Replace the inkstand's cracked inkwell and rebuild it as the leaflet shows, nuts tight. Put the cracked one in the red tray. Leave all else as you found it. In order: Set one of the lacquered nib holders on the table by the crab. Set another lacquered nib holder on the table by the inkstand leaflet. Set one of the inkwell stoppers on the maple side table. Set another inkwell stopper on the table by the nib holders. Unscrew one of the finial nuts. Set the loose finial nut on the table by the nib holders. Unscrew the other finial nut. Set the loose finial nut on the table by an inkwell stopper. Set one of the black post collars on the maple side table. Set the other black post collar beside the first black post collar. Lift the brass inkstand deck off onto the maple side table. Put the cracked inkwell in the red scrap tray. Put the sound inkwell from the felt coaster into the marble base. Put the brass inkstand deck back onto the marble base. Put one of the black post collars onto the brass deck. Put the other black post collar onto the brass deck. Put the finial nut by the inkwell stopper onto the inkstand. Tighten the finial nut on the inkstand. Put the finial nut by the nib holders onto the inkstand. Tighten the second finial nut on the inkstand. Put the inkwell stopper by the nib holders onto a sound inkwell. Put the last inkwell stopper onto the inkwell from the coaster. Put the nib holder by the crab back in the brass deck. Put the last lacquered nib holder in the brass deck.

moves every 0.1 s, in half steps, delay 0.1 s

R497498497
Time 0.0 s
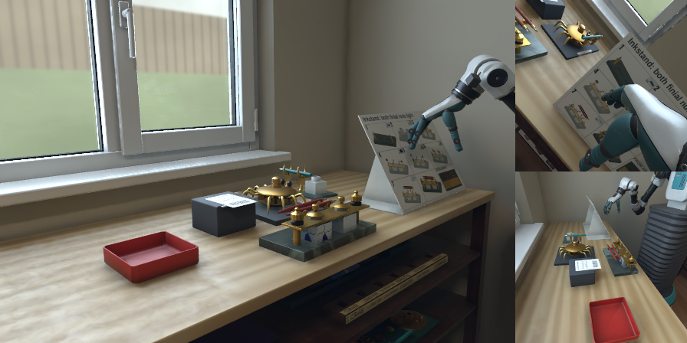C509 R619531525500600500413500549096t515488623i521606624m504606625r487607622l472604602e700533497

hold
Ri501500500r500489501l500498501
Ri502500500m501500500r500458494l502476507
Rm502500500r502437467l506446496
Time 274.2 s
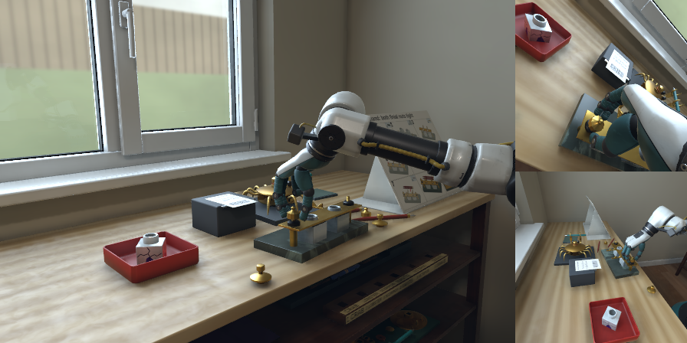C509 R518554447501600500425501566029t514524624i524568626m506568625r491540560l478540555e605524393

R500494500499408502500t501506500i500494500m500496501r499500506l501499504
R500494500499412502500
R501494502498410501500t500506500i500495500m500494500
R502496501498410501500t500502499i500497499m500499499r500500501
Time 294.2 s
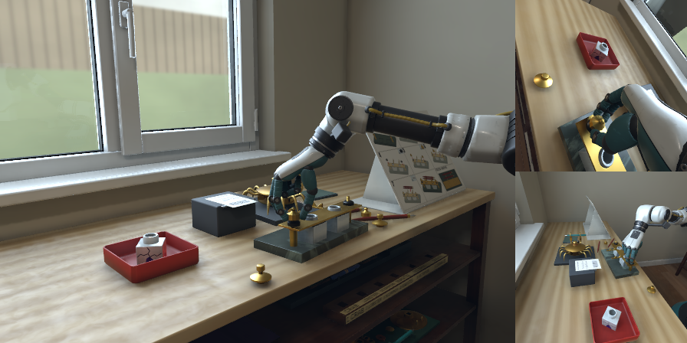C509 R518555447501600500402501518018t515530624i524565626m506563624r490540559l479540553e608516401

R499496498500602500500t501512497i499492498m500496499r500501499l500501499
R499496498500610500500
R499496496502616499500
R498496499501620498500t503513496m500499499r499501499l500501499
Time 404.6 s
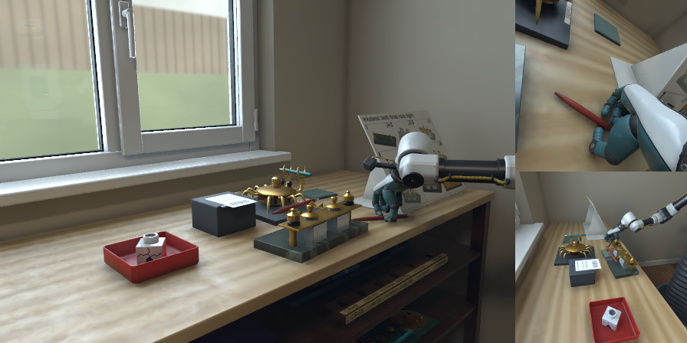C509 R581578505500600500482500598010t518529606i518565607m506544574r490540566l479539559e653529435

Rt499505500i500496501
hold
Rt500504500i500495500
Ri500495500
Rt500501500i500495500
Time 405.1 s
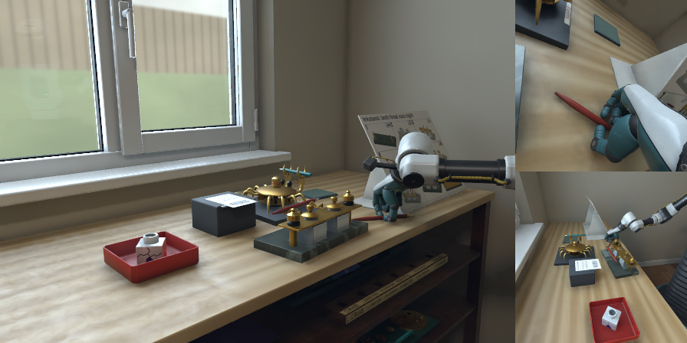C509 R581578506500600500482500598004t517533606i518561608m506544574r490540566l479539559e653529435

Rt500502500i500496501
Rt500503500i500495501
Rt500499499i500499499
Rt501502498i501497498m500500498r500501498l500500499
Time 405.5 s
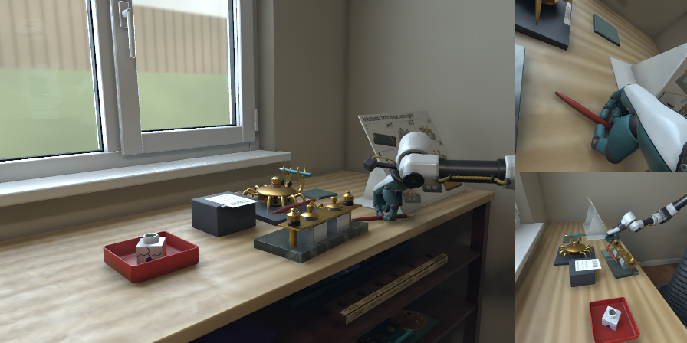C509 R581578506500600500482500598001t517535607i518557608m506544574r490540566l479539559e653529435

Rm500500497r500500497l500500497
R499496498t500504498m500500497l501500497
R499482498i500497499m500500497r500500497
R499464498500498500500t500503499m500500497r500500497l501501498
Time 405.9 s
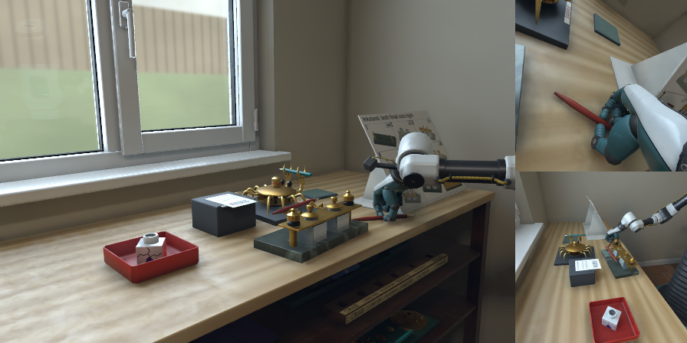C509 R581578505500600500482500598000t518535606i519556607m506544571r490540564l479539557e653529435

R499436498502492501500i500496499m500500497l500500498
R499414496502484501500m500500497r500500497l500500498
R492396494502478501500
R482392488502476501500t501504499i501496498m500500497r500501498l500501498
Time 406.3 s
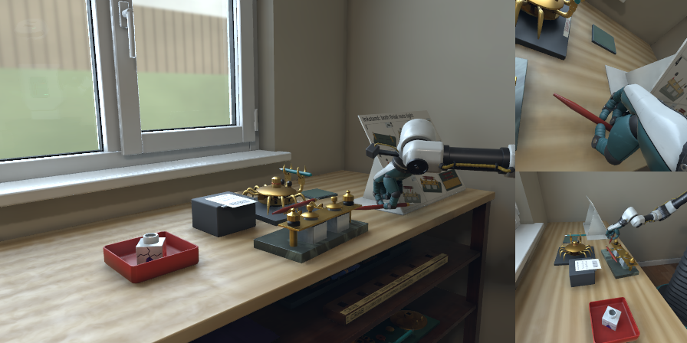C509 R581568505500600501477499597000t517535606i519556608m507544567r490540561l479540554e658524440

R460400473505474503500
R438422460502474501500
R417448449502474501500t500504498m500501499r500501499l500501499
R405470444502474501500
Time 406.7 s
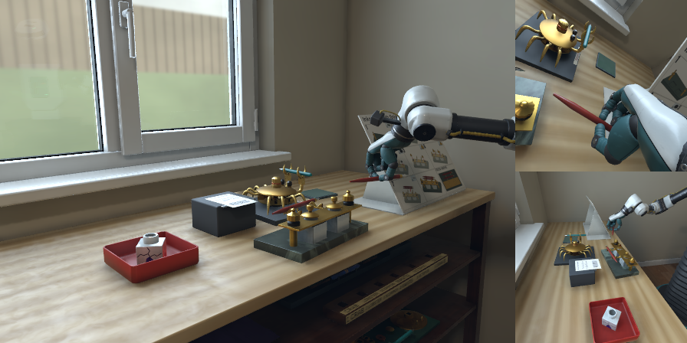C509 R574549501498600503460496592000t518535606i519556608m507544565r490541559l478541552e659517447

R401492439505476503500
R401500439505476503500
R404508440505476503500
R404512440503474503500
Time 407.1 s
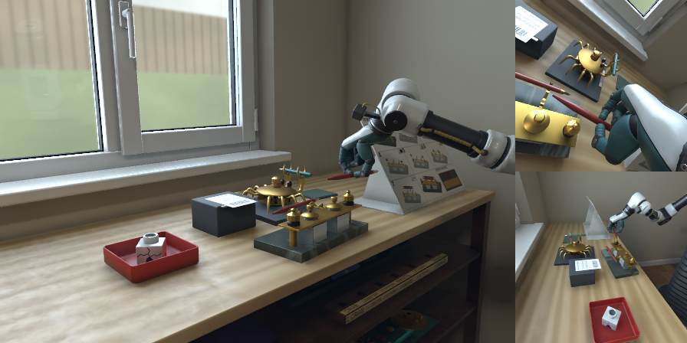C509 R555547490496600505445494584000t517535606i519556608m507545564r490541558l478541552e638530434

R406516440502474501500
R411518443505476503500
R423524450505478503500
R442530461503482503500
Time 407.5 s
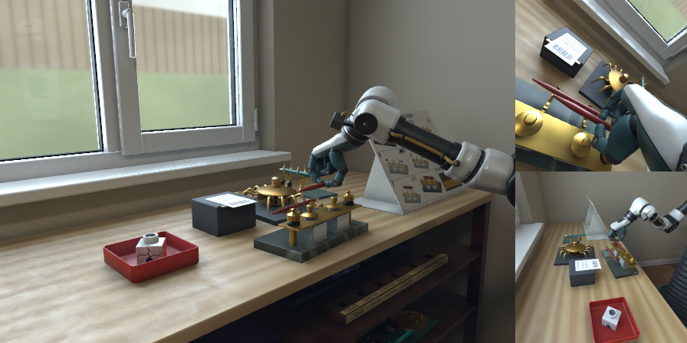C509 R536550479494600506432492573000t517535606i519556608m507545564r490541558l478541552e620534421

R470520479
R492506492501496502500
hold
hold
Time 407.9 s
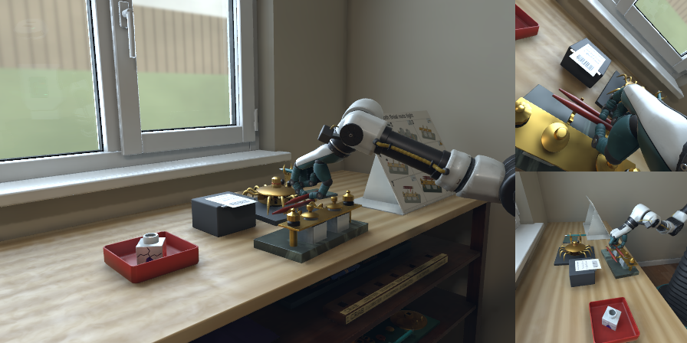C509 R528555474492599507426490567000t517535606i519556608m507545564r490541558l478541552e615535416

hold
R499514498
R500528500
R502532499
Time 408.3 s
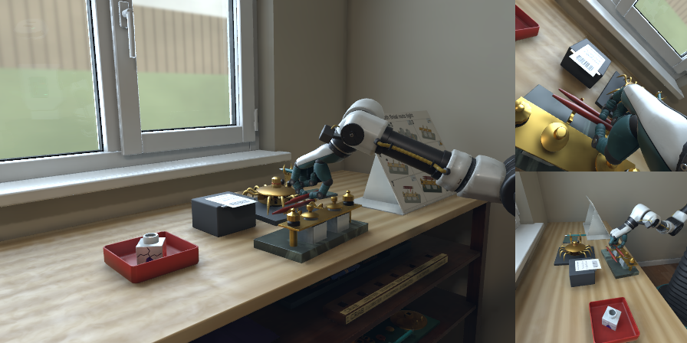C509 R528555474492599507426490566000t517535606i519556608m507545564r490541558l478541552e615535416

R502522499
R501512498
hold
hold
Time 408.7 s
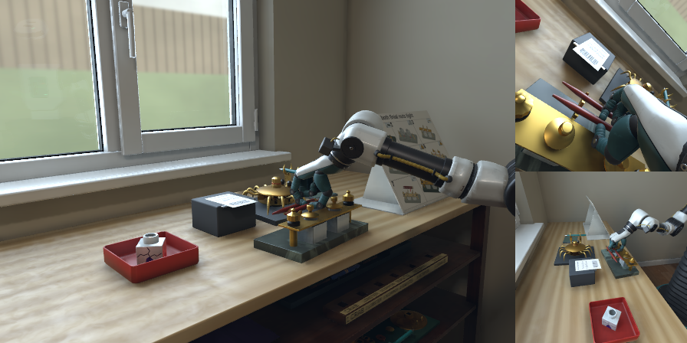C509 R528560474492599507426489566000t517535606i519556608m507545564r490541558l478541552e616536415

hold
R499496498500500500500
hold
hold
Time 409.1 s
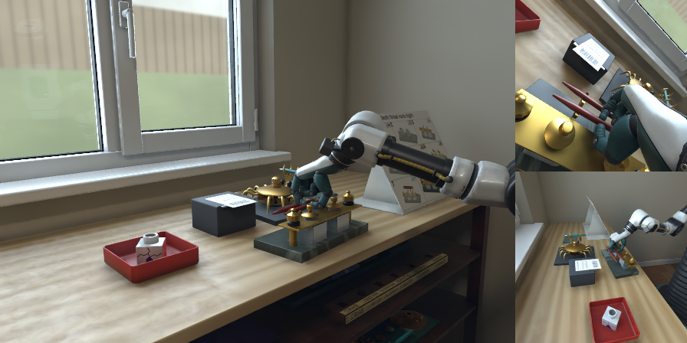C509 R528560474491599507426489566000t517535606i519556608m507545564r490541558l478541552e616536415

R501498498
Rt501503499r500501499
Rt500501499i500499499r500501500
Rt500499500i500501500r500499500
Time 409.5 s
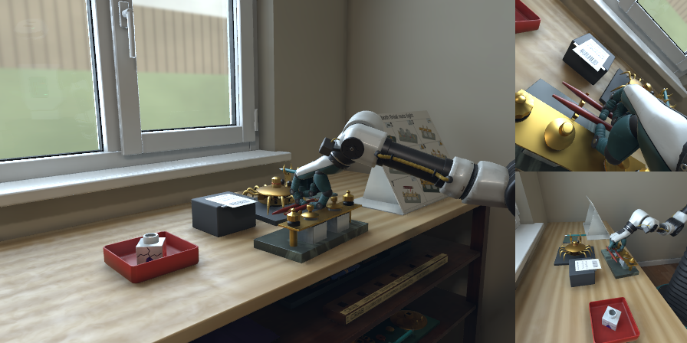C509 R528560474491599507426489566000t517535606i519556608m507545564r490542558l478541552e616536415

Rt500497500i500503500r500499500
Rt500495500i500505500
hold
Rt500499500
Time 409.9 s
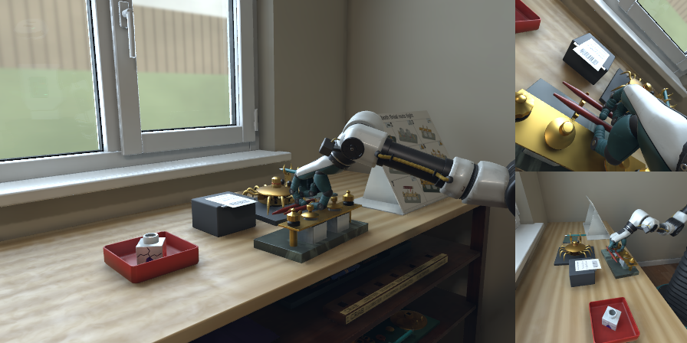C509 R528561474491599507426489566005t518531606i519558607m507545564r490541558l478541552e616536415

Rt500501500i499502501
R501494498t500498500i499507500m500500502r500500502l500499501
R501478498499500498500t499488501i497520500m500499505l500499504
R503458497t497487501i497519499m500500506r500501504l500499503
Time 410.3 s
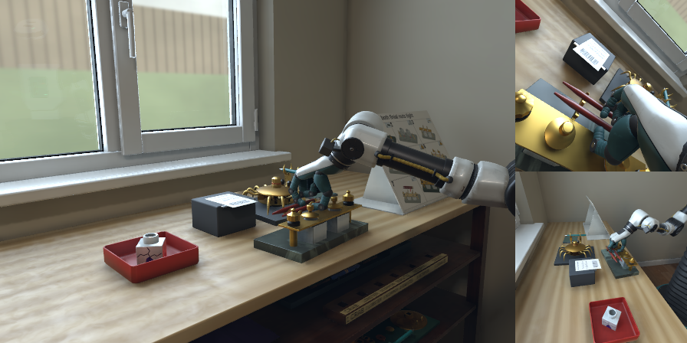C509 R528561474492599507426489566009t517530606i518562608m507545564r490541558l478541552e616536415

R512438489499500498500t499491500i498510500m500500506r500500504l501498503
R525430477497500495500t499497499i499500500m500500505r500500504l501498503
R540418463494500493500t500499499i500497500l501499503
R549406456492500492500r500500502
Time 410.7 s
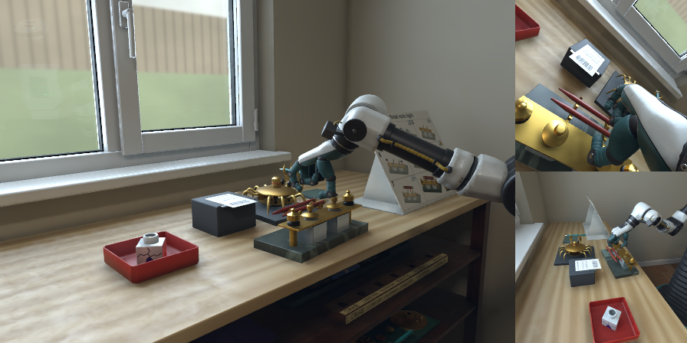C509 R530551473494600506426491566029t516517607i516579607m507544572r490541563l479539556e616535416

R548406454492500492500i500499500m500500501l500500501
R543414460494500491500r500499501l500500501
R530444472494500493500r500499501
R513474486l500501501
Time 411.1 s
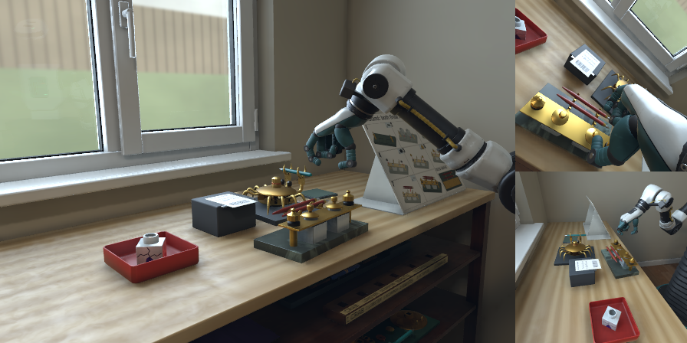C509 R540534464498600501426498567028t516517606i516577607m507544574r490541565l479538559e615534418

hold
hold
R501496498
hold
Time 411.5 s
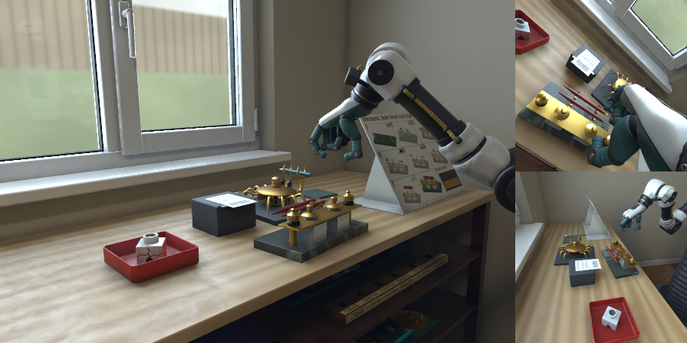C509 R541531463500600500426500567028t516517606i516577607m507544574r490540566l479539559e614533419

hold
hold
hold
hold
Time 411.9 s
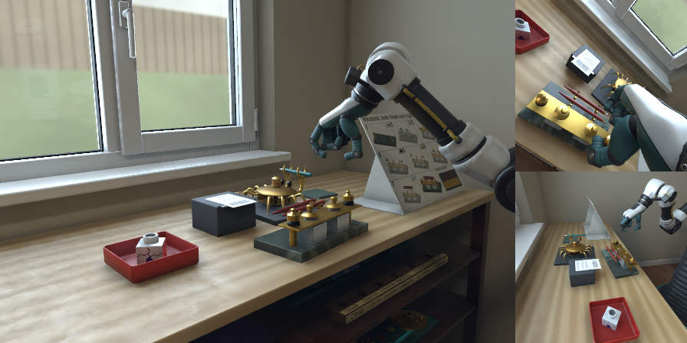C509 R541531463500600500426500567028t516517606i516577607m507544574r490540566l479539560e614533419

hold
hold
hold
hold
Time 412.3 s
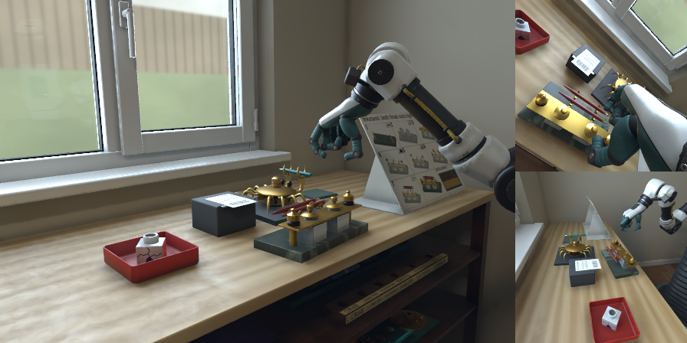C509 R541531463500600500426500567028t516517606i516577607m507544574r490540566l479539560e614533419

done
